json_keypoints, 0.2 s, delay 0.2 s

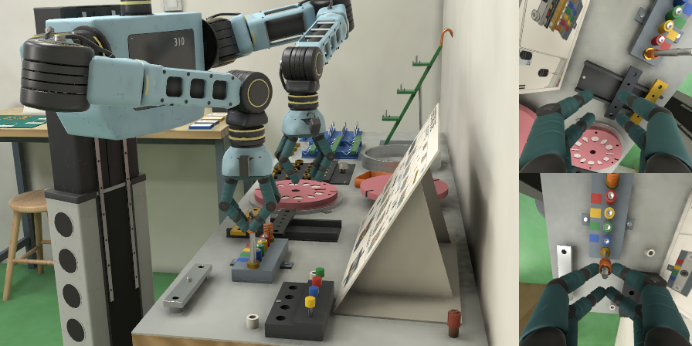R 400 -136 934, 0 0 -100, 90 44 0, 12, tips 19 -14 130, 19 14 130, -19 7 128, -19 -7 128. L 362 120 951, 0 0 -100, -72 -70 0, 32, tips 19 24 131, 19 -24 131, -19 -23 131, -19 23 131. Base. Camera 1009 -1029 1302, -53 81 -25, 84 54 -4
{"right": {"points": [399.4, -135.4, 1054.0, 385.0, -142.7, 934.0, 414.0, -128.4, 934.0], "thumb": [18.5, -14.3, 130.3], "index": [18.6, 14.3, 130.2], "middle": [-18.6, 7.1, 128.5], "ring": [-18.6, -7.1, 128.3]}, "left": {"points": [362.2, 120.7, 1071.2, 343.9, 102.5, 951.3, 380.9, 138.4, 951.2], "thumb": [18.6, 23.7, 131.0], "index": [18.6, -24.0, 131.1], "middle": [-18.6, -23.1, 131.2], "ring": [-18.6, 23.1, 130.7]}, "base": [0.0, 0.0, 0.000]}

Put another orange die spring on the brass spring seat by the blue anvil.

{"right": {"points": [399.1, -136.0, 1001.8, 390.5, -140.4, 881.8, 408.4, -131.5, 881.9], "thumb": [18.5, -8.7, 128.4], "index": [18.6, 6.6, 127.6], "middle": [-18.6, 5.7, 128.0], "ring": [-18.6, -5.7, 127.8]}, "left": {"points": [362.3, 120.6, 1071.2, 343.9, 102.5, 951.2, 381.0, 138.5, 951.2], "index": [18.6, -24.3, 131.1], "middle": [-18.6, -23.5, 131.3], "ring": [-18.6, 22.7, 130.9]}, "base": [-0.1, -0.2, 0.000]}
